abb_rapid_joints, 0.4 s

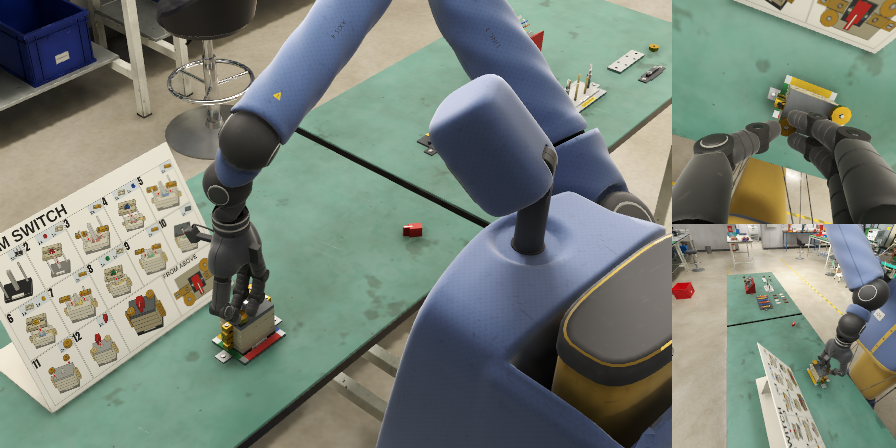R joints 133 5 -114 123 -50 26 -83, 513 132 108, -1 0 -100, 35 -94 -1, 7, tips 0 -15 176, 15 13 178, -15 15 178. Torso joints 559. Base. Camera -477 835 1236, 57 -54 -62, -69 -73 0
MoveAbsJ [132.8,4.9,-114.1,122.7,-50.1,26.0,-82.5], vmax, fine, tool0;
g_MoveTo 6.9;
Set_thumb [0.0,-15.0,175.6];
Set_index [15.2,13.5,177.5];
Set_middle [-15.2,15.4,177.7];
Set_torso [559.1];
Set_base [0.0,0.0,0.0];

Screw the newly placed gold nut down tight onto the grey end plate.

MoveAbsJ [129.8,6.0,-111.2,122.4,-54.6,25.1,-37.8], vmax, fine, tool0;
g_MoveTo 0.0;
Set_thumb [0.0,-13.0,174.6];
Set_index [15.2,12.2,177.1];
Set_middle [-15.2,12.1,176.7];
Set_base [0.0,0.1,0.0];
